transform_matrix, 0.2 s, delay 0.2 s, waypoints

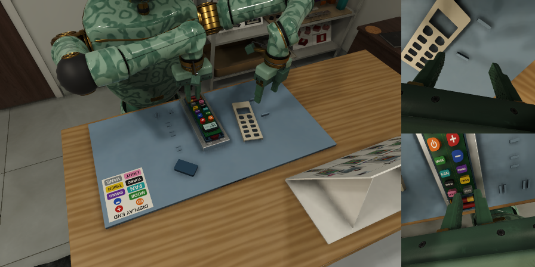R 415 62 890, 0 1 -100, -7 -100 -1, 20. L 506 282 894, 0 -1 -100, -26 96 -1, 72. Base. Camera 989 -180 1468, -57 27 -78, 42 91 0
right matrix: 0.998 -0.065 0.003 0.415 -0.065 -0.998 0.006 0.062 0.002 -0.006 -1.000 0.890; gripper: 0.020
left matrix: -0.964 -0.264 0.002 0.506 -0.264 0.964 -0.006 0.282 0.000 -0.006 -1.000 0.894; gripper: 0.072
base: 0.000 0.000 0.000

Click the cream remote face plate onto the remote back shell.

right matrix: 0.998 -0.060 -0.003 0.433 -0.060 -0.998 0.000 0.048 -0.003 0.000 -1.000 0.893; gripper: 0.060
left matrix: -0.988 -0.153 0.001 0.503 -0.153 0.988 -0.006 0.270 0.000 -0.006 -1.000 0.893
